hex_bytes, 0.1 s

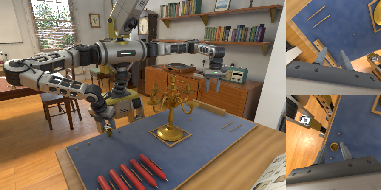R -173 416 705, 15 91 38, 93 0 -38, 43. L 395 303 893, 0 100 0, -99 0 13, 43. Base. Camera 1316, 0 35 94, 100 1 0

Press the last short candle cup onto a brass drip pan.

7EA8048378008008009BA8008008008008008009CC800800800
